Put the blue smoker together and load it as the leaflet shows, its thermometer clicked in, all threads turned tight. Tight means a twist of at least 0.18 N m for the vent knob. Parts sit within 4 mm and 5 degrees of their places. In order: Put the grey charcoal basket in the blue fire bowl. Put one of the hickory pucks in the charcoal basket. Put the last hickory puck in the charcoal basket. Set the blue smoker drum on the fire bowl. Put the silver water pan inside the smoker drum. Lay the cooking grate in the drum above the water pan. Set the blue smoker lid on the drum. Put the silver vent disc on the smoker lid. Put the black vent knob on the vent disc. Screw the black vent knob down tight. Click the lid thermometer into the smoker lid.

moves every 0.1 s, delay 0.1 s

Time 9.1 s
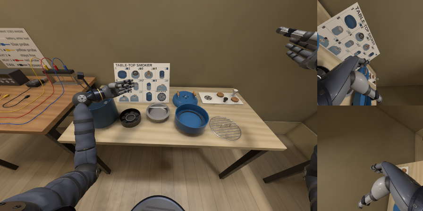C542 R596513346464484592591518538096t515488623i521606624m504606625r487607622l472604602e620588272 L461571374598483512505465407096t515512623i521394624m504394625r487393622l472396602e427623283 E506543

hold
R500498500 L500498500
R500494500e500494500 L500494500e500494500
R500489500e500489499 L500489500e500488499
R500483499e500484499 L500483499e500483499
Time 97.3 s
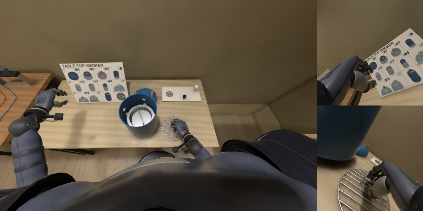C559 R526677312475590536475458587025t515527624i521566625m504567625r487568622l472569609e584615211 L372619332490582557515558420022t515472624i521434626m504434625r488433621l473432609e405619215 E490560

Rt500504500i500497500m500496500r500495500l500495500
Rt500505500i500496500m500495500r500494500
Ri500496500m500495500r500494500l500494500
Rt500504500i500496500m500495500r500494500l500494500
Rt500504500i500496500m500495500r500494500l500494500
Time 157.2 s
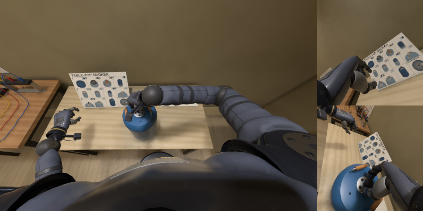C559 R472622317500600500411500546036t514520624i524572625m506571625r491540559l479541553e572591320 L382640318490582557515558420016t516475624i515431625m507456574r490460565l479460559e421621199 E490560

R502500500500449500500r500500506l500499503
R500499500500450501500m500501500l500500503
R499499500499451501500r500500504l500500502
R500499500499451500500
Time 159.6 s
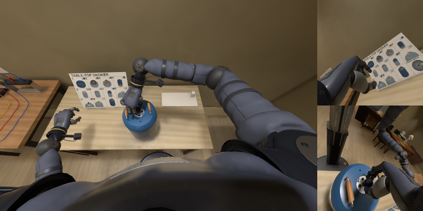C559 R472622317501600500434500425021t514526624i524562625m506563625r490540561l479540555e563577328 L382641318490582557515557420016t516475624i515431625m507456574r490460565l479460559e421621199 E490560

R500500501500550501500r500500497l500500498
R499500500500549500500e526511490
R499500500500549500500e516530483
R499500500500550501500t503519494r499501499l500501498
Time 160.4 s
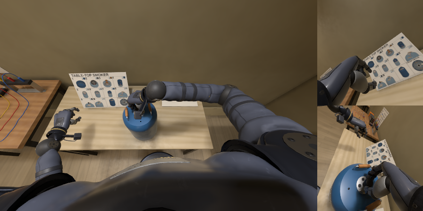C559 R472623318499600499419500559021t514526624i523562625m505563625r490541557l479541551e569595318 L382641318490582557515558420016t516475624i515431625m507456574r490460565l479460559e421621199 E490560

R499500500501529500500t501504499i500498499m500498499
Rt500499500i500501500m500501500r500499501l500499501
Rt500498500i500503500m500502500
R501500500500495499500t501498500i500504500m500504500
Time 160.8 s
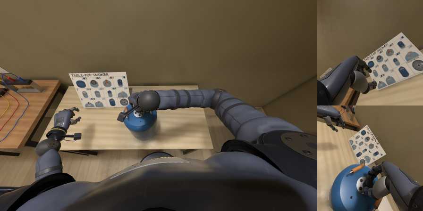C559 R472622318499600500436499577025t513524624i524563625m505564625r490540557l478541552e564597317 L382641318490582557515557420016t516475624i515431625m507456574r490460565l479460559e421621199 E490560

R500500499500476499500t501497500i500506500m500505500
R500500499500458499500t501496500i500507500m500507500r500500502l500500502e529477510
R501500500500450500500t501498500r500501505l501499505
R502500500499449501500i500503500m501503500
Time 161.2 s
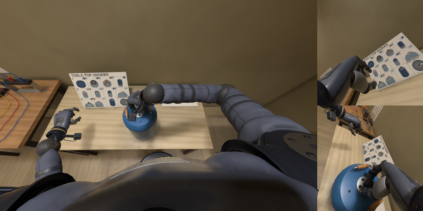C559 R472623317501600500407501536036t515520624i524571625m506571625r490540560l478540554e573589321 L382640318490582557515558420016t516475624i515431625m507456574r490460565l479460559e421621199 E490560

R501499500499450501500r500499504
R500499500500451501500i500501500r500499503l500500502
R499499500500451500500r500500502l500500502
R500500500499451500500r500500502
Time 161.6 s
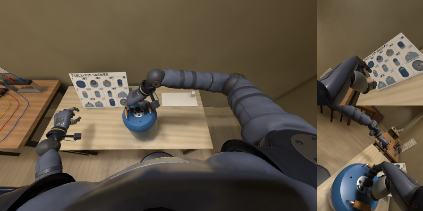C559 R472622317501600500406501465037t515520624i524572625m506572625r490540564l478539558e572580325 L382640318490582557515558420016t516475624i515431625m507456574r490460565l479460559e421621199 E490560

R500500500499450500500r500500502l500500502
R501500500499449501500
R500499500500448501500
R500499500500448500500t500503500i500498500m500497500
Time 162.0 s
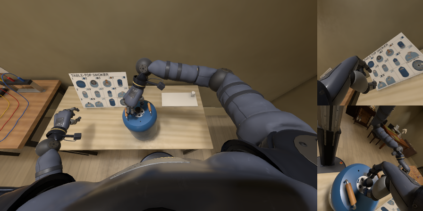C559 R472622317500600499447499415037t515520624i524572625m507572625r490540566l478539560e562579327 L382640318490582557515557420016t516475624i515431625m507456574r490460565l479460559e421621199 E490560

R500500500500449500500t500505500i500496500m500495500
R501500500500451500500m500495500e458485501
R501500500501468500500t500504500i500496500m500495500
R501500500501487499500t500499500i500496500m500495500
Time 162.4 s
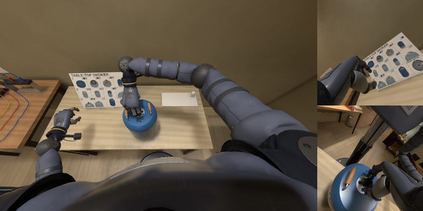C559 R473622317500600499518499402028t515525624i524568625m506567625r490540566l478539560e541573329 L382641318490582557515557420016t516475624i515431625m507456574r490460565l479460559e421621199 E490560

Ri500496500m500495500
R501500500i500496500m500495500
Ri500496500m500501500
Ri500496500
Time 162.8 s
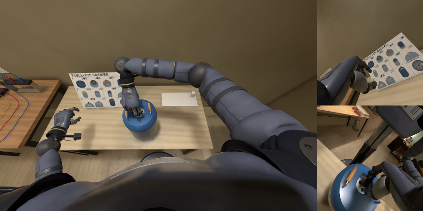C559 R473622317501600500520499402026t515523624i524563625m506564626r490540566l478539560e540573329 L382640318490582557515558420016t516475624i515431625m507456574r490460565l479460559e421621199 E490560

R500500501500503500500i500496500
R500501500500519500500t500507499i499498499m500495498r500500499l501500499e517502502
R500501500500539500500t501512498i499496499m500492498r500500497l501500497
R500500500500549501500t501513497i499495498m499492498
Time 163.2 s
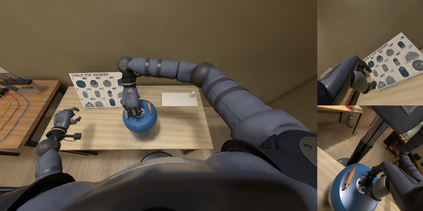C559 R473622317501600500492500400023t515525624i524563625m507563625r490540565l479539559e547574329 L382640318490582557515558420016t516475624i515431625m507456574r490460565l479460559e421621199 E490560

R500500500500551501500t502514497i499493498m499492498r500500497l501500497e547508498
R500500500500551500500t502516496i499492497m499491496r500500497l500500498
R499500500500551500500t502517495m500490496r500500497l500500498
R499500500500551500500t503518495i498491497r500500497l500500498
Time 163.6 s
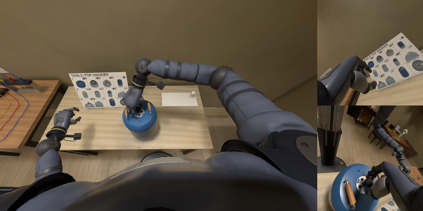C559 R472622317501600499426500433021t514526624i524562625m506562625r490540561l479540555e566577328 L382640318490582557515558420016t516475624i515431625m507456574r490460565l479460559e421621199 E490560

R500500500500550501500t502516496i498493498m500492497r500500497l500501498e531505492
R500500499500549501500t502513497i499495498l500501498e521523485
R500500500500549500500t502516496i499493498r500501498l500501498e510534481
R500500500500550500500t503518495i499492498m500490496r500501498l500501498
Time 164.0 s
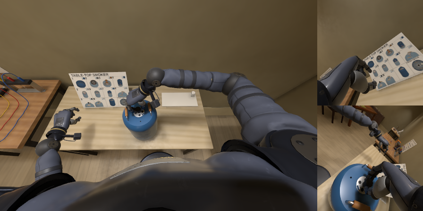C559 R472622317500600499400500499022t514526624i524562625m506563625r490540558l479541553e575585322 L382640318490582557515557420016t516475624i515431625m507456574r490460565l479460559e421621199 E490560

R499500500500551500500
R499500500500552499500t503518495i498492497r499501499l500501499
R500500500500551499500t503517495i498493497m499491496
R500500500501537500500t501508498i499497499m499496498r500501500e473512497
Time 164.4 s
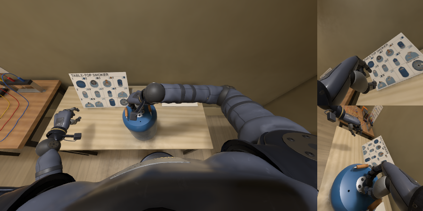C559 R472622318499600499426500567021t514526624i524562625m507563625r490541557l478542551e567596317 L382641318490582557515557420016t516475624i515431625m507456574r490460565l479460559e421621199 E490560

Rt500499500i501500500m500501500r501499500l500499500
R500500500500503499500t500498500i501502500m501502500
Rt500497500i500503500m501503500
R500500500500485499500t500497500i500504500m500504500
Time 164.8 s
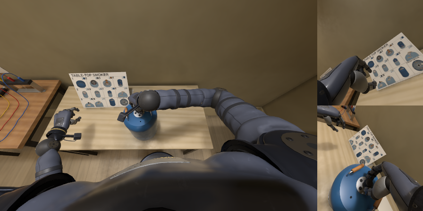C559 R472622318499600500436499577026t514523624i525564625m507565625r491540557l478541551e564596318 L382640318490582557515557420016t516475624i515431625m507456574r490460565l479460559e421621199 E490560

R500500499500464499500t501495500i500508500m500508500r500499502l501499503
R501500499500452500500t501498500i500507500r499501505
R501500500500449500500t501500500m500504500r499500505l501498504
R501500500500449500500i499502500r500499503l500499505
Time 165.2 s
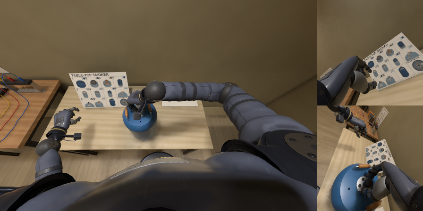C559 R472623317501600500403501526037t514520624i524571625m507572625r490540561l479540555e574588321 L382640318490582557515558420016t516475624i515431625m507456574r490460565l479460559e421621199 E490560

R500499500499450501500r500500502
R500499501499451501500r500500502
R500499500499451501500r500500502l500500502
R500500500499450500500r500500502
